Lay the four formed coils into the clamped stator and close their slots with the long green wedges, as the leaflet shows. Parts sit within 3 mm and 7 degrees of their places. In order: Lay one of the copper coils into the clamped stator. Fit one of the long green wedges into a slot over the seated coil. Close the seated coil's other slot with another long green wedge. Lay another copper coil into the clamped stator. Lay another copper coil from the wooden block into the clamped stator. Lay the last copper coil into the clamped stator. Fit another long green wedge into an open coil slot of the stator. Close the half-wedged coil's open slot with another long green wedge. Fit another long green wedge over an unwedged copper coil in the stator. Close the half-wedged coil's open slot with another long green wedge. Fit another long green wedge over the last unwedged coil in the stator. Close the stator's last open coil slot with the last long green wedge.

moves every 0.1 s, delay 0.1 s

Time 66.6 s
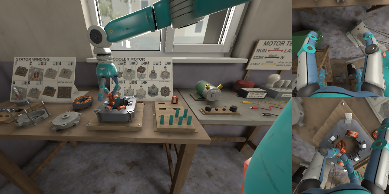C526 R462545347500600500600500497006t500489622i599500606m500509622r402500607e532473335 L408469267500600499574500567126t500573623i573500623m500427623r427500623e392440201 E459526

R499520500
R496516500
R492509499500500501500
R491503499
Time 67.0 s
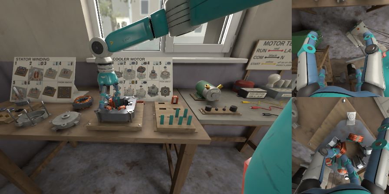C526 R461553347500600499600500496006t500489622i599500606m500509622r402500607e528479333 L408469267500600499574500567126t500573623i573500623m500427623r427500623e392440201 E459526

R492499499
R492498500
R492498500
R493498500
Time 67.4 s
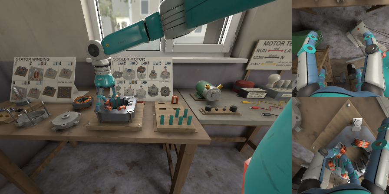C526 R457554347499600498600500496006t500489622i599500606m500509622r402500607e525480332 L408469267500600499574500567126t500573623i573500623m500427623r427500623e392440201 E459526

R494498499
hold
hold
hold
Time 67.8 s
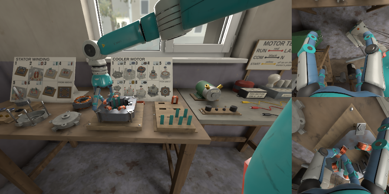C526 R455554347500600498600500496006t500489622i599500606m500509622r402500607e523481330 L408469267500600499574500567126t500573623i573500623m500427623r427500623e392440201 E459526

R500499500t500513492i501500499m500481488
Rt500499500i500500501m500499500
R500496499t500498500i500500501m500501500
R500492499t500498500m500502500
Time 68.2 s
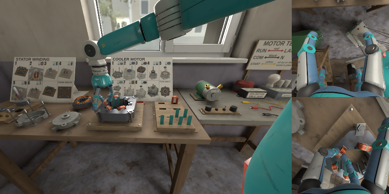C526 R455554347499600499600500496008t500488622i599500606m500510623r402500607e522481330 L408469267500600499574500567126t500573623i573500623m500427623r427500623e392440201 E459526

R500486499t500497499m500503499
R503482500500501500500t500492500m500510499
R516477503500507500500t500491500i499500501m500512500r501500501
R531476507500515500500t500493501
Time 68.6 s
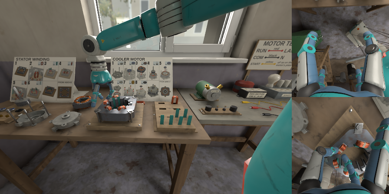C526 R455550347499600499600501496016t500484622i597500607m500513622r402500607e524478331 L408469267500600499574500567126t500573623i573500623m500427623r427500623e392440201 E459526

R548485511500523500500
R560495513499528500500m500503501r501500501
R565500515499531500500e559487513
R566501515500532499500
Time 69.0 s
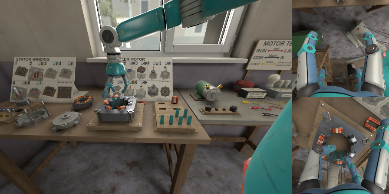C526 R474544352499600499594501465033t500477623i597500608m500523623r403500608e543471339 L408469267500600499574500567126t500573623i573500623m500427623r427500623e392440201 E459526

R565500514500531499500
R565501515500531499500
R565501516500531500500
R565500515500531500500
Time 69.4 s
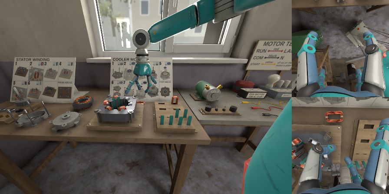C526 R502545359499600500567500425034t500477623i597500608m500524623r404500608e568466340 L408469267500600499574500567126t500573623i573500623m500427623r427500623e392440201 E459526

R565500514500531499500
R564501514500530499500
R558507514500529500500
R549514511500526500500
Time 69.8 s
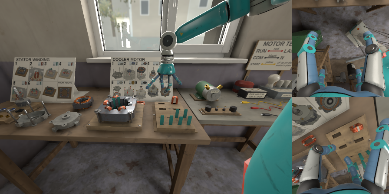C526 R530546366500600500525500403034t500477623i597500608m500524623r404500608e589463335 L408469267500600499574500567126t500573623i573500623m500427623r427500623e392440201 E459526

R530517507500517500500
R512516503500508500500
R503509500500503499500
hold
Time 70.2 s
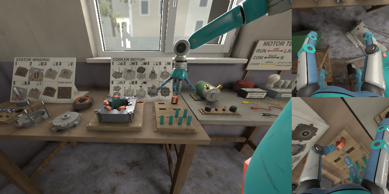C526 R544553370499600500498500400034t500477623i597500608m500524623r404500608e596464332 L408469267500600499574500567126t500573623i573500623m500427623r427500623e392440201 E459526

hold
hold
hold
R500499500
R500502500t500505500m500495500
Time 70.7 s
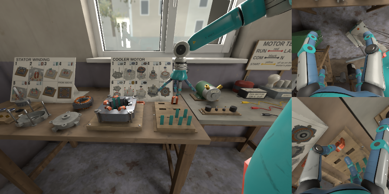C526 R545554370500600500497500400034t500477623i597500608m500524623r404500608e596465332 L408469267500600499574500567126t500573623i573500623m500427623r427500623e392440201 E459526

R500509501500500501500e496502502
R500512501t500505500m500494500
R499511500t500505500m500494500
R501509499t500505500m500494500
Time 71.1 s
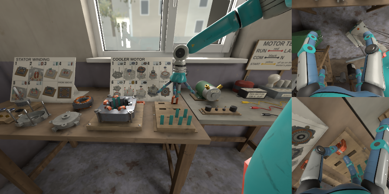C526 R544558370499600500497500400023t500482623i597500608m500519624r404500608e594465333 L408469267500600499574500567126t500573623i573500623m500427623r427500623e392440201 E459526

R501505500501500500500t500505500m500494500
Rt500505500m500494500
Rt500505500m500494499
Rt500505500m500494499
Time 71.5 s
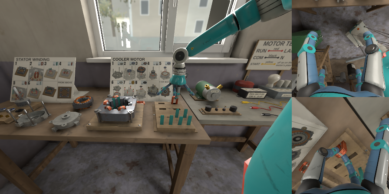C526 R544560370500600500497500400011t500488623i597500608m500512624r404500608e593467334 L408469267500600499574500567126t500573623i573500623m500427623r427500623e392440201 E459526

Rt500505497i499500501m500491495
Rt500515490i497500503m500476484r502500502
R500498499t500523482i494500505m500466471r504500504
R500493499t500525481i493500506m500465469r505500504
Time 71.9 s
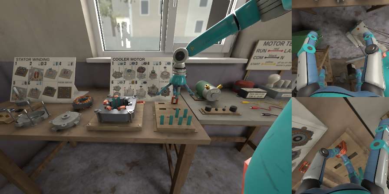C526 R544560370500600500497500400007t500490623i595500609m500510623r405500609e593467334 L408469267500600499574500567126t500573623i573500623m500427623r427500623e392440201 E459526

R500486500i494500505m500465469r505500504
R500474500500497500500i495500504r505500504
R500460499500491500500i495500504r505500504
R493452496500483500500r506500504
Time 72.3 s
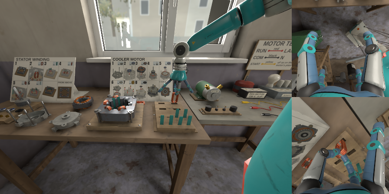C526 R544552370500600500501500400006t500491622i588500615m500510623r410500614e595464333 L408469267500600499574500567126t500573623i573500623m500427623r427500623e392440201 E459526

R481453492500474500500
R466464488500469500500i498500501r506500504
R451482484499467500500r506500503
R443494481499467500500e463503516
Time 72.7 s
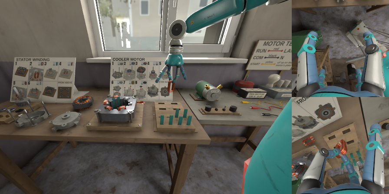C526 R533535366499600500540501408006t500491622i585500618m500510623r416500618e595459332 L408469267500600499574500567126t500573623i573500623m500427623r427500623e392440201 E459526

R441497480500467500500i497500502r504500502e457504516
R441498479500468500500i496500502r504500502e454506514
R441499478500468500500
R441499479500467500500
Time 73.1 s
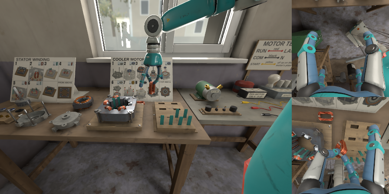C526 R507535357500600499579499439006t500491622i581500619m500510623r422500621e577461338 L408469267500600499574500567126t500573623i573500623m500427623r427500623e392440201 E459526

R440498479500467501500i497500501r502500501
R446504481500470501500
R456514484501474501500i496500502
R471519489501480500500
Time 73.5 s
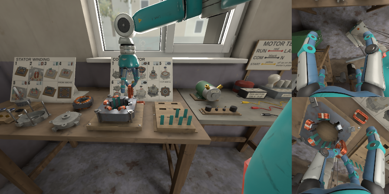C526 R483537349500600499598500483006t500491622i578500621m500510623r424500622e555465340 L408469267500600499574500567126t500573623i573500623m500427623r427500623e392440201 E459526

R488518495500489500500
R498512498500496501500
R501505499
hold
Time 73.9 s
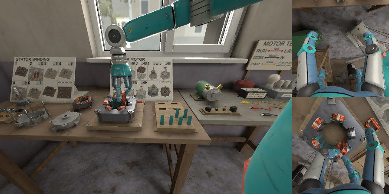C526 R477544347500600499600500498006t500491622i576500622m500510623r424500622e547470339 L408469267500600499574500567126t500573623i573500623m500427623r427500623e392440201 E459526

hold
hold
Ri512500493r488500493
Ri514500491r485500491
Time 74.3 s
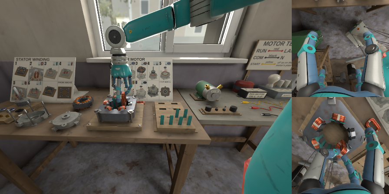C526 R477544347500600499600500498006t500491622i576500622m500510623r424500622e547471339 L408469267500600499574500567126t500573623i573500623m500427623r427500623e392440201 E459526

Ri514500491r485500491
Ri513500490r488500491
Ri511500491r491500492
hold
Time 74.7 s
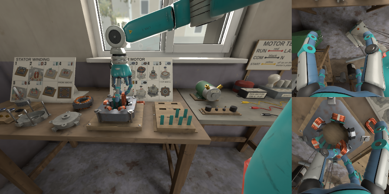C526 R477544347499600499600501497006t500491622i593500611m500510623r407500611e547471340 L408469267500600499574500567126t500573623i573500623m500427623r427500623e392440201 E459526

Rr495500495
Rr495500495
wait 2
R501504499500500499500
R502512499500499498500
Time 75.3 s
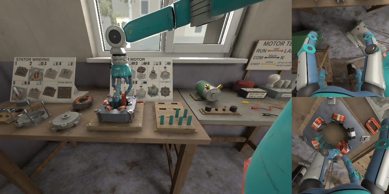C526 R477544347499600499600501497006t500491622i598500607m500510623r405500610e547471340 L408469267500600499574500567126t500573623i573500623m500427623r427500623e392440201 E459526

R502518498500499498500
R503520498500499498500
R506516498
R510509498
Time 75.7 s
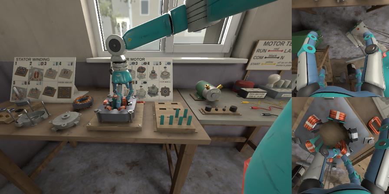C526 R478552346503600499600497498006t500491622i598500607m500510623r405500610e545475339 L408469267500600499574500567126t500573623i573500623m500427623r427500623e392440201 E459526

R511503499501500499500
R509499499
R508498499500500500500
R508498499
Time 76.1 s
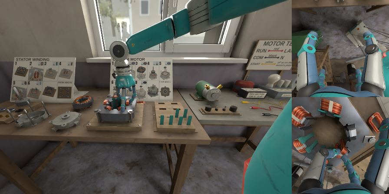C526 R482555346504600500600496499006t500491622i598500607m500510623r405500609e547475340 L408469267500600499574500567126t500573623i573500623m500427623r427500623e392440201 E459526

R509498499
R509498499
hold
hold
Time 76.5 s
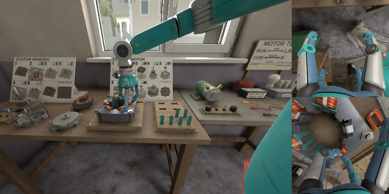C526 R484555346503600500600497499006t500491622i598500607m500510623r405500609e551475340 L408469267500600499574500567126t500573623i573500623m500427623r427500623e393440201 E459526

hold
hold
R501499499t500513492m500479487r497500498
Rt500499500m500499500r499500500
R501496500t500498500m500501500
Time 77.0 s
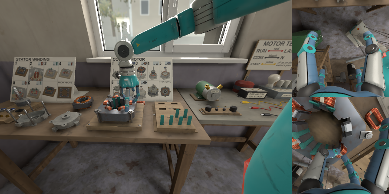C526 R485555346503600500600497499007t500491622i598500607m500511623r404500609e551475340 L408469267500600499574500567126t500573623i573500623m500427623r427500623e392440201 E459526

R501492500t500498500m500503500r501500501
R500488499t500498499m500503499e501490500
R501484500500502500500t500493500i500500501m500508500
R502478506500510500500t500490501i499500501m500511500r499500499
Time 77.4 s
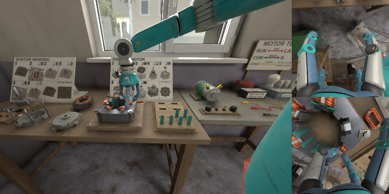C526 R485552346503600500600497499012t500487622i598500607m500513623r405500610e551473340 L408469267500600499574500567126t500573623i573500623m500427623r427500623e392440201 E459526

R504476512500519500500t500491501
R505483517501527501500
R506493520501532501500i499500501
R507498521500534501500t500499500
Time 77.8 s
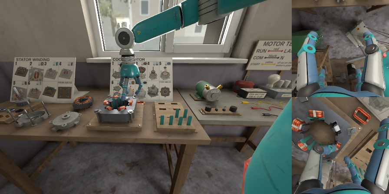C526 R487544352503600500594497467033t500477623i597500608m500523623r405500610e554469340 L408469267500600499574500567126t500573623i573500623m500427623r427500623e392440201 E459526

R507499522500534500500r498500498
R507499522501534500500
R507499521501534501500
R507499521501534501500
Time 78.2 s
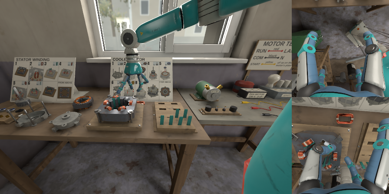C526 R489544361502600499570498429034t500477623i596500608m500524623r405500610e554470340 L408469267500600499574500567126t500573623i573500623m500427623r427500623e392440201 E459526

R507499522501534501500
R506500521501534500500
R506500520501532500500
R505499515501525500500
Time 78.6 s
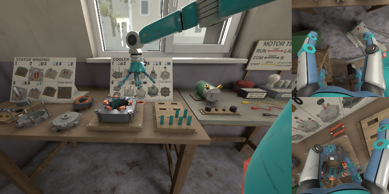C526 R492545371501600499525499403034t500476623i596500608m500524623r405500610e554471341 L408469267500600499574500567126t500573623i573500623m500427623r427500623e392440201 E459526

R504499510501516501500
R502499504501508500500
hold
R500498499500500500500
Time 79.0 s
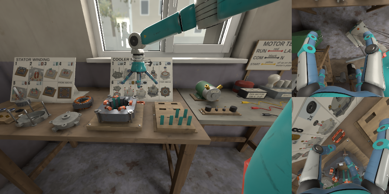C526 R493545376500600500498500400034t500476623i596500608m500524623r405500610e553472340 L408469267500600499574500567126t500573623i573500623m500427623r427500623e392440201 E459526

hold
Rt500509500i495500504r499500499
Rt500515498i486500510r508500506
Rt500521491i486500510
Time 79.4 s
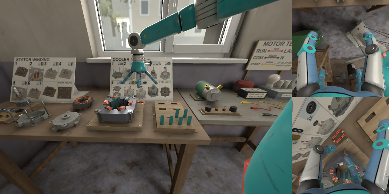C526 R493545376500600500497500400030t500481623i594500610m500524623r406500610e553472340 L408469267500600499574500567126t500573623i573500623m500427623r427500623e392440201 E459526

Rt500525482i485500509
Rt500523481i484500508
Rt500518483i484500507r497500498
Rt500514485i485500506
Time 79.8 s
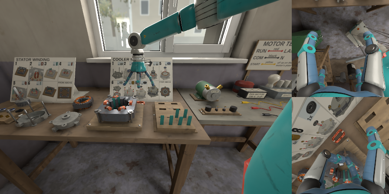C526 R493545376500600500497500400000t500512603i573500623m500524623r417500619e553472340 L408469267500600499574500567126t500573623i573500623m500427623r427500623e392440201 E459526

Rt500512486i488500503
Rt500508489i491500502r498500499
Rt500504491i494500501
Ri494500500r501500500
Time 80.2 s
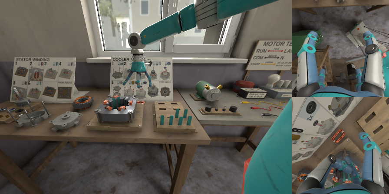C526 R493545376500600500497500400000t500523589i561500626m500524623r414500617e553472340 L408469267500600499574500567126t500573623i573500623m500427623r427500623e392440201 E459526

Rt500500497i495500500r502500501
Ri495500500r503500502
Ri495500499m500492500r505500503
Ri495500499m500490498r505500502
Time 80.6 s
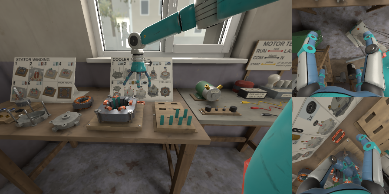C526 R493545376500600500497500400000t500524585i555500626m500524623r416500618e553472340 L408469267500600499574500567126t500573623i573500623m500427623r427500623e392440201 E459526

Ri495500499m500485494r502500501
Ri494500499m500486493r503500501
Ri494500499m500486492r504500501
Ri495500499m500487491
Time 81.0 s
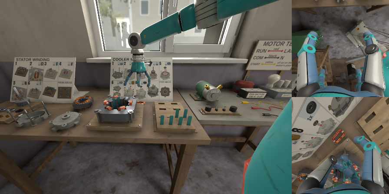C526 R493545376500600500498500400000t500524585i549500625m500508618r421500620e553472340 L408469267500600499574500567126t500573623i573500623m500427623r427500623e392440201 E459526

Ri495500499m500488491r504500501
Ri497500499m500488490r505500501
Rm500489490r506500501
Rm500489490r506500501
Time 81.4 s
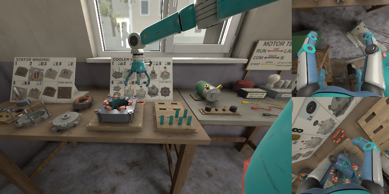C526 R493545376500600500498500400000t500523584i543500624m500500611r427500622e553472340 L408469267500600499574500567126t500573623i573500623m500427623r427500623e392440201 E459526

Rm500489489r506500501
Rm500490490r505500501
Rm500490489
R501500500m500491489
R502505501500499500500m500491489
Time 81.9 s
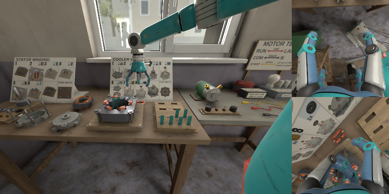C526 R493545376500600500498500400000t500523582i543500623m500496604r435500623e553472340 L408469267500600499574500567126t500573623i573500623m500427623r427500623e392440201 E459526

R504511502501497500500m500491489
R505518504501496501500m500492489
R506524504501495501500m500492489
R505528503m500492489
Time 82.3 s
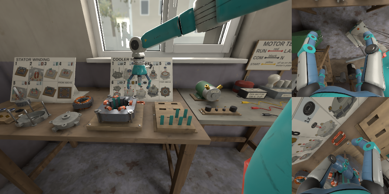C526 R494550377500600500501500400000t500523581i543500623m500495600r435500623e553475340 L408469267500600499574500567126t500573623i573500623m500427623r427500623e392440201 E459526

R503527501501498500500m500493489
R501522500
R501515499m500493489
R501507499m500493489
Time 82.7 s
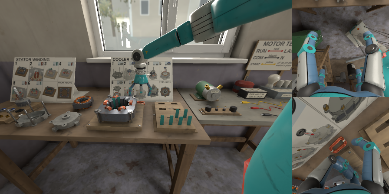C526 R495562378500600501505501400000t500523581i543500623m500495598r435500623e551481340 L408469267500600499574500567126t500573623i573500623m500427623r427500623e392440201 E459526

Rm500493489
Rm500493489
Rm500493489
R500499500
